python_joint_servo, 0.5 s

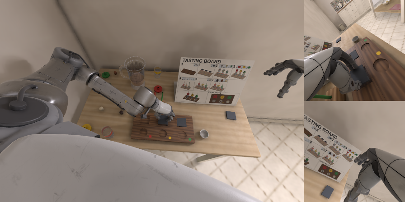R joints 31 64 -20 124 55 -81 39, 612 -344 332, 0 0 -100, 98 19 0, 104, tips 9 -10 133, 25 112 135, 6 113 135, -11 113 131. L joints 52 51 -101 125 19 -35 40, 412 61 60, 0 1 -100, -29 96 1, 39, tips 14 -25 133, 25 -78 135, 8 -82 135, -11 -47 60. Torso joints 923. Base. Head 21 58. Camera 120 23 727, 49 19 -85, 35 -94 0
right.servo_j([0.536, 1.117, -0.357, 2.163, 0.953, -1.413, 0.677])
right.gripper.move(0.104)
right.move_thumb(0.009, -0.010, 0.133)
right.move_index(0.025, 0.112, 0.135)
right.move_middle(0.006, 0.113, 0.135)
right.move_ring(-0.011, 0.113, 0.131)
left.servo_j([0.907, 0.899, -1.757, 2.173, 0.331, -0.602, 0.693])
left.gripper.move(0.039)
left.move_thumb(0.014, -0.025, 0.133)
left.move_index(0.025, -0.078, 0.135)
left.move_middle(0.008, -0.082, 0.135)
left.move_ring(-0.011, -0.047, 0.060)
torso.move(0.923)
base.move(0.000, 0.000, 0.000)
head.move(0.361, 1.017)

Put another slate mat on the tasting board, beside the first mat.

right.servo_j([0.536, 1.116, -0.357, 2.161, 0.953, -1.412, 0.676])
right.move_middle(0.007, 0.113, 0.135)
left.servo_j([0.723, 0.895, -1.653, 2.131, 0.090, -0.594, 0.717])
left.gripper.move(0.024)
left.move_thumb(0.016, -0.054, 0.123)
left.move_index(0.024, -0.066, 0.133)
left.move_middle(0.007, -0.067, 0.131)
head.move(0.359, 1.015)
